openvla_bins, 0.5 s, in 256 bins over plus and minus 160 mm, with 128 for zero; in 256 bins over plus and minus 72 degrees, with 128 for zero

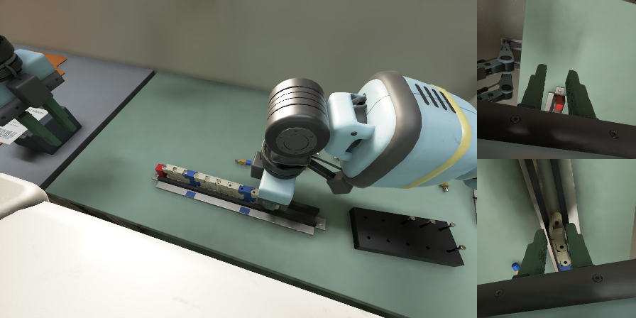R 67 75 412, 0 58 81, -30 78 -56, 26. L -325 -49 376, 0 58 81, 30 -78 55, 26. Base. Head 17 54. Camera 433, 0 -58 -81

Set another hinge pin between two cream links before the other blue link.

174 122 96 128 148 156 51 128 128 128 128 128 128 61 128 128 128 128 128
